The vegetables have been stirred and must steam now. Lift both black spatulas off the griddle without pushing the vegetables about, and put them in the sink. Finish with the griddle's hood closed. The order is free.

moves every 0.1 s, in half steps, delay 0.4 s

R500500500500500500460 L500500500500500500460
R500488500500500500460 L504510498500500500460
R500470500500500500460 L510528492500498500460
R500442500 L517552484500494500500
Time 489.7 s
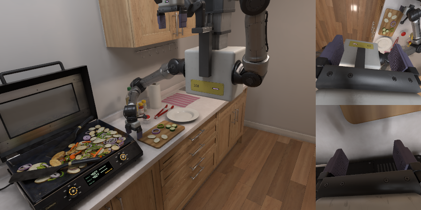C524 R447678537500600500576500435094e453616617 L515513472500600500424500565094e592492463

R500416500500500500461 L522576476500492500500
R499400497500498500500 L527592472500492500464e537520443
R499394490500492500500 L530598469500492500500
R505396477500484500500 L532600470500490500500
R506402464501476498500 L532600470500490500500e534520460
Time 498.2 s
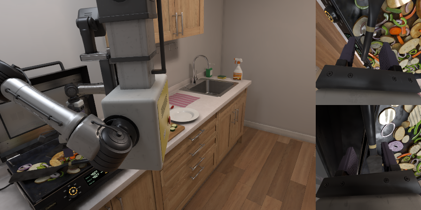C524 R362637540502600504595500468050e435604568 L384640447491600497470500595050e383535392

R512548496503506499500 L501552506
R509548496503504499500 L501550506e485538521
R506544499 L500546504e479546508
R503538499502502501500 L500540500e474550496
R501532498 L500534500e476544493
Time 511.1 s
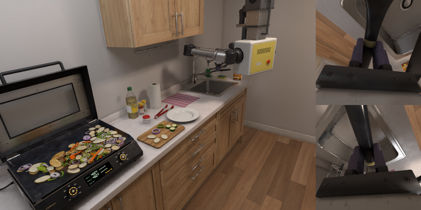C524 R695630803501600500534500406023e775600810 L642635751500600500506500600023e566574724

R453558508499500506500
R441574513499500506500
R433588513498500508500
R434594516498500508500
R438598516500500507500
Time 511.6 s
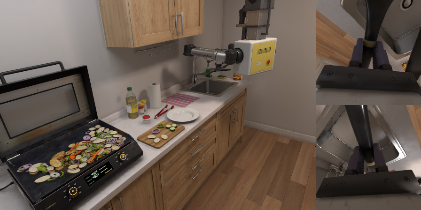C524 R691635804499600499534499406023e771604810 L642635751500600500506500600023e566574724

R444600515499500506500
R451604515499500506500
R458608514
R467610515501500503500e466544484
R474612515501500503500
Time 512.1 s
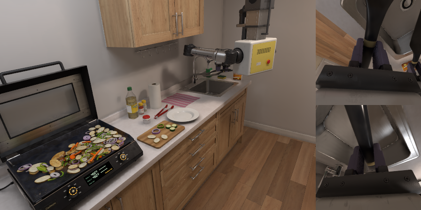C524 R675658808494600497534500406023e759617809 L642635751500600500506500600023e566574724

R479612515
R481614516
R477610519
R475610522
R470606526
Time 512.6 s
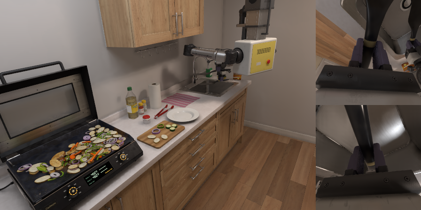C524 R666686812492600496534499406023e750629804 L642635751500600500506500600023e566574724

R466602528
R471586524
R480566518
R491554511
R494544506
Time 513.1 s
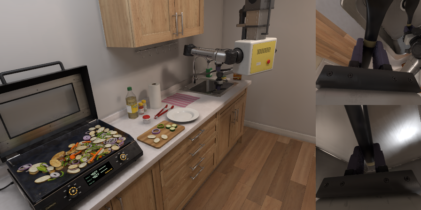C524 R660715817492600496534499406023e735641796 L642635751500600500506500600023e566574724

R496540502
R499534502500500500521
R499520502
R499506502
hold
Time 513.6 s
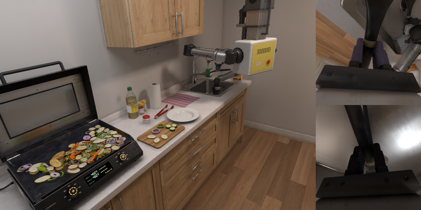C524 R656730821491600496534500406023e724646789 L642635751500600500506500600023e566574724

hold
hold
hold
hold
R501480498
